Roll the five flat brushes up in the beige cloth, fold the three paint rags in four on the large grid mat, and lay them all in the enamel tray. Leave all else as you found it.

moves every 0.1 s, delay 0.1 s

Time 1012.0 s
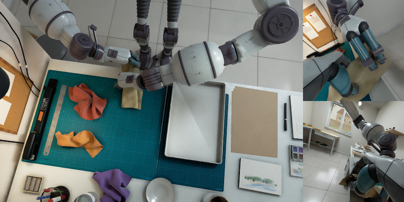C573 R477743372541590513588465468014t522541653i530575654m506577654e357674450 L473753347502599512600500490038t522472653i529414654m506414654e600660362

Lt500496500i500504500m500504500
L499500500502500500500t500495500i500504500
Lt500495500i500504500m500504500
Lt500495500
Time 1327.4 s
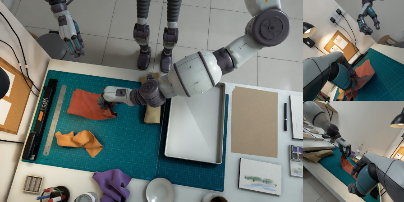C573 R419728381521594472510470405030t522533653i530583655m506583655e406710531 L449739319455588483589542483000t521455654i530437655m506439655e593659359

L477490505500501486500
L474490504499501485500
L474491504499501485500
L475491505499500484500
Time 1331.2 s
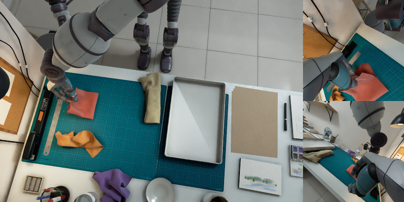C573 R419728381521594472510470405030t522533653i530583655m506583655e406710531 L408745329537584461587454484000t521456655i530437655m506440655e496617364

L497507500e497512503
L499509501499500499500e499513501
L498507501499501499500e499513501
L497507501499501498500e499513502
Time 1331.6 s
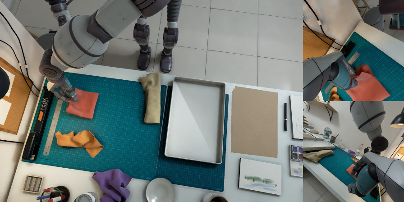C573 R419728381521594472510470405030t522533653i530583655m506583655e406710531 L406749329539583459586452485000t521456655i530437655m506440655e495623365

L498507501e499512502
L499506501499500499500e499508501
hold
hold
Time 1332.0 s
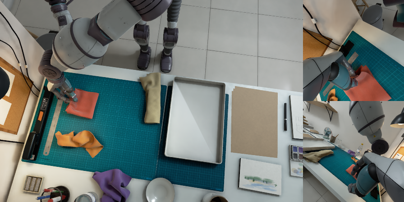C573 R419728381521594472510469405030t522533653i530583655m506583655e406710531 L405751329540581458585450485000t521456655i530437655m506440655e495627366

hold
hold
L501499500
L501498499e506503497
L502497499t501490497i499503499m500499499e508505496
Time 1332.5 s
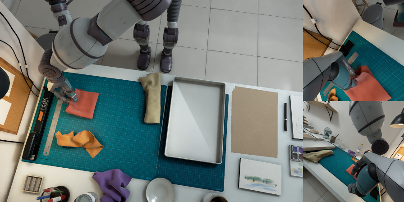C573 R419728381521594472510469405030t522533653i530583655m506583655e406710531 L406751330540581458585450485000t521456655i530437655m506440655e495627366

L502499499t501492498i500501499m500498499e508506496
L502499500t501497499i500492501m500492500e506504497
L502500500t501494499i500493501m500496500e507505497
L502497499t501496499i500489501m500494501e507504497
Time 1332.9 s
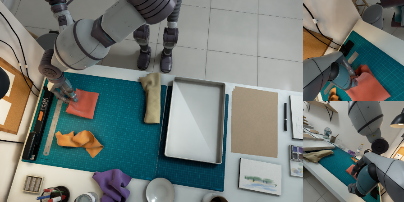C573 R419728381521594472510470405030t522533653i530583655m506583655e406710531 L406751329540581458585450485000t521455654i530437655m506436654e498629364

Lt501495499i500494499m500499500e507505497
L502499500t501500499i500494497m500497500
Lt500500499i500501499m500501500e506506497
L498498499500500501500t500505500i500499500m500497500
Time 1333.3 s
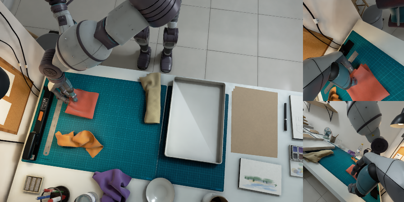C573 R419728381521594472510470405030t522533653i530583655m506583655e406710531 L407750329540581458585450485000t522451653i530429654m506431655e500631363

L495499501501500502500e506510499
L493498500500500502500t500507501i500496500m500494500e505510500
L493499501500500502500t500502500i500499500m500498500e504510500
L493500502500500502500t500504500i500497500m500496500e503509500
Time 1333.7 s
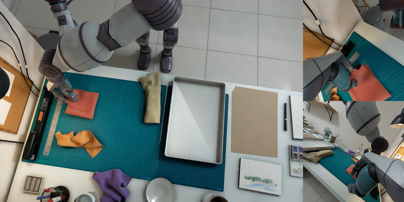C573 R419728381521594472510469405030t522533653i530583655m506583655e406710531 L405749329538582458586452484008t521456653i530428654m506428655e503634362

L493499501500500503500t500501500i500499500m500499500e504508500
L493499501501500503500t500504500i500496500m500496500e504509500
L494499500501500503500t500505500i500495500m500495500e505509499
L496493501501499505500t500504500i500496500m500496500e514508494
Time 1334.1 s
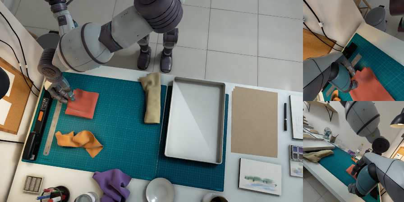C573 R419728381521594472510469405030t522533653i530583655m506583655e406710531 L403749330536584459588455484013t521459653i530425654m506425655e504638363

L497486500501498508500e523506490
L498482500501498510500e528507489
L500484500502497510500t500501500i500499500m500499500e529512490
L504484496503495510500e533515490
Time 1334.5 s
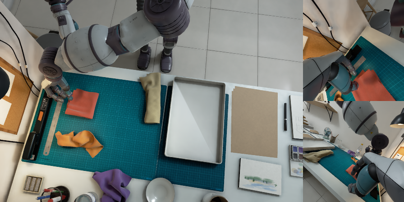C573 R419728381521594472510469405030t522533653i530583655m506583655e406710531 L400744330528588461592464485021t521463653i530421654m506421655e511641359

L509484491505492510500e537518491
L513486488506490511500t500502500i500498500m500498500e539522493
L514486488506490511500i500499500m500499500e539525496
L513486489506490511500t500502500i500498500m500498500e537534501
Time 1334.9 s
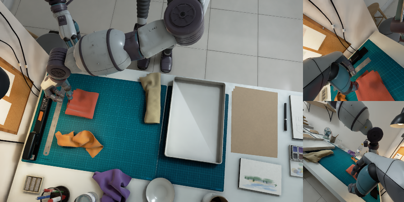C573 R419728381521594472510469405030t522533653i530583655m506583655e406710531 L402738328519593467597477492023t521464653i530420654m506420655e526648356

L512486490506490511500e535543508
L513487489506490511500t500502500i500498500m500498500e532548514
L513488489506491510500e526544517
L509494492504494506500e515529512
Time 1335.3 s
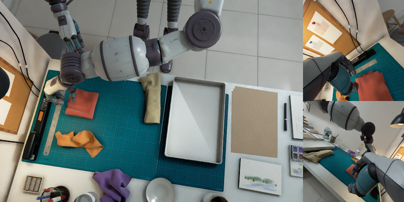C573 R419728381521594472510469405030t522533653i530583655m506583655e406710531 L407731324506598479600495506028t521466653i530418654m506418655e540664358

L504498498
hold
hold
L499501500
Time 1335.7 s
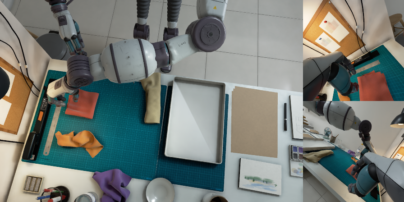C573 R419728381521594472510469405030t522533653i530583655m506583655e406710531 L409729322502599483599500511030t521467653i530417655m505417655e544671361

hold
R500500497500500501500 L507500497500498502500e507511506
R499500493500501501500 L519499491500494505500e520529515
R499500490500502501500 L530499485501491507500e528541522
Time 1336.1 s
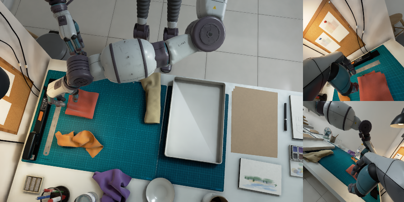C573 R419728381521594472510469405030t522532653i530583655m506583655e406710530 L409729322502598483599500511030t521467653i530417655m505417655e545672362

R500500488500502501500 L534498483501490508500e528542525
R499499487499502501500 L534497482501490508500e526537526
R498500488499502502500 L533497483501490507500e523533526
R498501489500503502500 L532499483501490507500e520531527
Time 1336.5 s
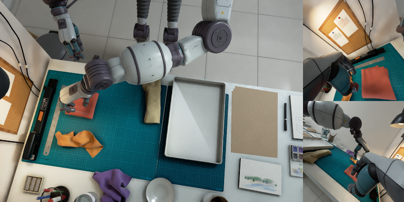C573 R419727377519594471509469405030t522533653i530583655m506583655e407713525 L421728316494599484597510524030t521467653i530417655m506417655e556688372

R499500488 L533499483500489507500e518529527
R497500482500503501500 L531500483500490507500e517524525
R494502471500504502500 L527505483499492507500e515519520
R492503462500505503500 L524509481499493507500e514515516
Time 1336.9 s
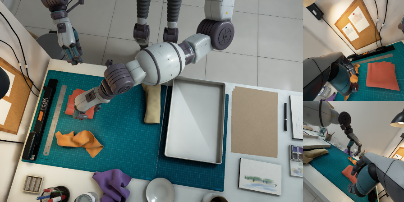C573 R418728370516594470505469405030t522532653i530583655m506583655e409716520 L435727308484597484590521539030t521467653i530417655m506417655e564700382

R491503458500506503500 L522511481499493506500
R492503458500506503500 L523510482499492506500
R492502459499506502500 L523509482499493507500e509513517
R492502460499506503500 L523510483499493507500e503517522
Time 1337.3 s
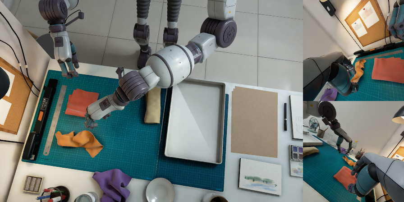C573 R414729354510595470499470405030t522532653i530583655m506583655e411722502 L444730300477596481583529548030t521467653i530417655m505417655e569705388

R491502459500506503500 L522510483499493507500e500516522
R492505460500506503500 L518510485499493505500
R491508461499506503500 L511510488498495504500
R492512463499506503500 L505511492497497503500
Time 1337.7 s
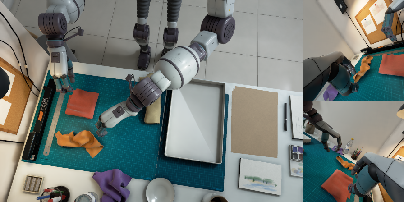C573 R411730339506595469493470405030t522532653i530583655m506583655e415726485 L452734294470593479576536554030t521467653i530417655m505417655e571711396

R492512464498506503500 L504510493497497503500
R493512464498506503500 L504509493497497503500
R493512464499506503500 L504510493497497502500
R492512464499506503500 L503509493497497502500
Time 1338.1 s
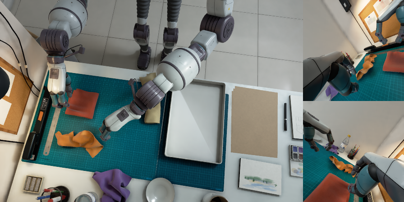C573 R407735322499595468486468406030t522532653i530583655m506583655e420727471 L455738289467591474570542557030t521467653i530417655m505417655e570713399

R492512464498506503500 L503509492498497503500
R494510472498504503500 L503508494498497503500e494507509
R497505486499502502500
hold
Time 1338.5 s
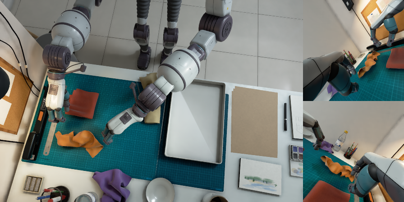C573 R404740307494594467480466408030t522532653i530583655m506583655e425727458 L456742286465588469566547559030t521467653i530417655m505417655e569715401

hold
hold
hold
L493503500498505504500
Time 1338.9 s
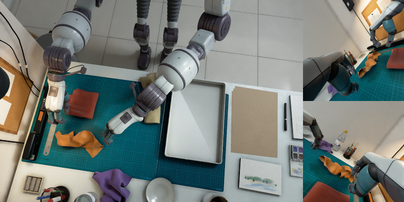C573 R403740307493594467480466408030t522532653i530583655m506583655e425727458 L456742286465588469566547559030t521467653i530417655m505417655e568715402

L486506500496510509500t500501500i500499500m500499500
L486507499496510511500e516485480
L490506498497508510500e509488484
L490506499497508509500e502491488
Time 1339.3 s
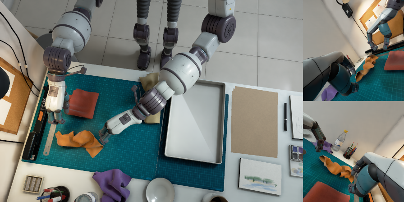C573 R403740307493594467480466408030t522532653i530583655m506583655e425727458 L451743286454583469566556550031t521468653i530416655m505416655e573711397

L490505499496508508500e491497495
R500500500 L489507499496508508500
L487505499497507509500
L485503497498505506500
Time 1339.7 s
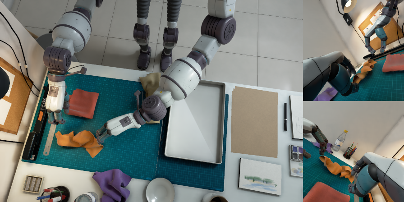C573 R404740307493594467480466408030t522532653i530583655m506583655e425727458 L447745285441575471564565540031t521468653i530416655m505416655e569710395

L485502494
L485500491
L485502492
L485502492
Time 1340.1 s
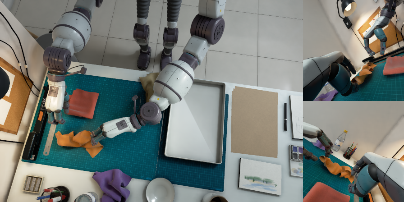C573 R403740306493594467480466408030t522532653i530583655m506583655e425727458 L440746283436572472562570535031t521468653i530416655m505416655e559710395

L485501492
L485502492
L487502493
L493500495
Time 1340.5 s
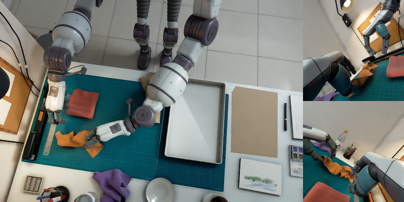C573 R404740307493594467480466408030t522532653i530583655m506583655e426727458 L434747280436572472562570535031t521468653i530416655m505416655e551708392

hold
hold
L500500501
hold
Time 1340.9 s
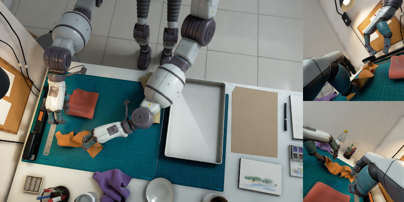C573 R404740307493594467480466408030t522532653i530583655m506583655e425727458 L432747279436572472563569536031t521468653i530416655m505416655e548707391

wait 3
Lt501498500i500502500m500502500
Lt501496499
L501501501t500498500i500501500
Lt500496500i500503500m500504500
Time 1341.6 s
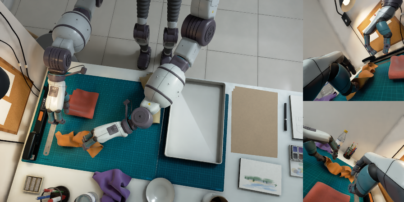C573 R404740307493594467480466408030t522532653i530583655m506583655e425727458 L432747279436572472563569536027t521465653i530418655m506418655e548707391

Li500505500m500505500
L501500500t500496500m500506500
L501501500t500496500i500505500
Lt500498499i500502499m500501499
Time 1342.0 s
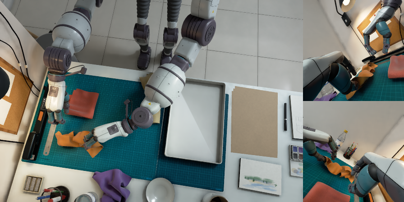C573 R404740307493594467480466408030t522532653i530583655m506583655e425727458 L433747279436572472563569536019t521462653i530422655m506423655e549707391

L501501501t500501500i500501500m500502500
L502501501t500498500i500503500m500504500
hold
L501501501t500496500i500505500m500504500
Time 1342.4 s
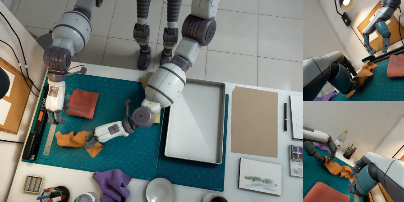C573 R404740307493594467480466408030t522532653i530583655m506583655e425727458 L433748280436572472563569536014t522460653i530425655m506427655e549707392

L501501501t500496500i500504500m500503500
Lt500496500i500505500m500504500
L501501500t500496500i500505500m500505500
L501501501t500496500i500505500m500505500
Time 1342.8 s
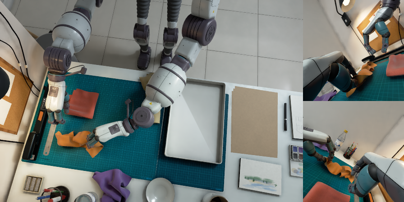C573 R404740307493594467480466408030t522532653i530583655m506583655e425727458 L434748280436572472563569536004t522455653i530431655m506431655e550708392

L501501501t500496500i500505500m500506500
Lt500496500i500505500m500506500
Lt500496500i500506499
Lt500494500
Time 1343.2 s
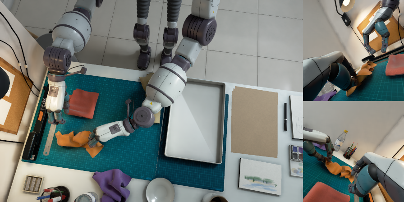C573 R404740307493594467480466408030t522532653i530583655m506583655e425727458 L434748280436572472563569536000t522453654i530435656m505438655e550708392

Lt500495500i500504499
Lt500494498i499506498m500502499
Lt501491497i499509497m501503498
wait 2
L501499500m500502499
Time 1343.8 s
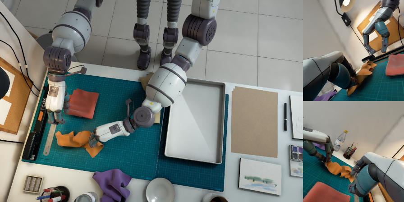C573 R404740307493594467480466408030t522532653i530583655m506583655e425727458 L434748280436572472563569536000t521452654i530436655m506439655e550708392

hold
hold
hold
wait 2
R502502500498499499500 L503495500501499500500
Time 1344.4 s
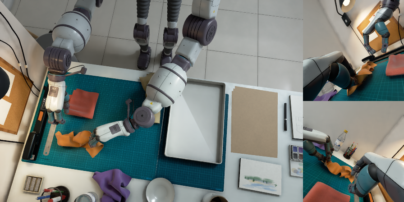C573 R404740307493594467480466408030t522532653i530583655m506583655e425727458 L434748280436572472563569536000t521452654i530436655m506439655e550708392

R503503500496497499500t500501500i500499500 L505490502503499500500
R504504500495496498500 L507488503503499500500
R504504500495496498500 L507488503503500500500
R504505500494496498500 L507488503504500500500
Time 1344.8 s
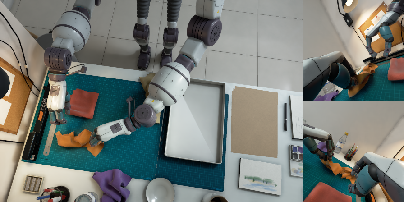C573 R405741306496592461483461409029t522533653i530583655m506583655e424727460 L436745281437573474562568539000t521452654i530436655m506439655e555708392

R503505500494496498500e494500510 L507487502504499500500
R504505501495495498500e493499510 L507488503504499500500
R504504501495495498500e490499510 L507489504503500500500
R504503500494496498500e488498510 L507487503503500500500
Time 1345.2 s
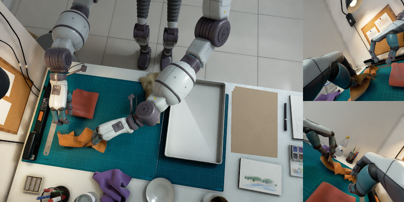C573 R407743306501589455487455412029t522533653i530582655m506583655e422727464 L439740282437574477562566543000t521452654i530436655m506439655e563706389

R504504500495496498500e488497509 L507489503503499500500
Re492498505 L504491501502499501500
R500501500
hold
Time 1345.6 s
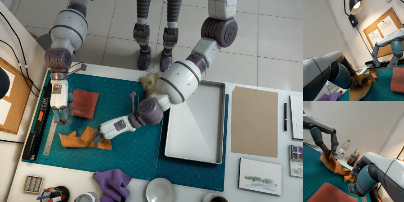C573 R408744306504586450490450414029t522533653i530582655m506583655e417726467 L441736283437575479561565546000t521452654i530436655m506439655e569704387

hold
R500499500499500500500
hold
L501501500
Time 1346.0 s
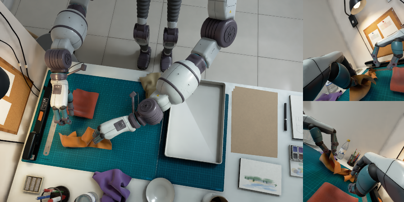C573 R408744306505586449490450414029t522533653i530582655m506583655e417726467 L441736283437575479561565546000t521452654i530436655m506439655e569705387

hold
hold
hold
hold
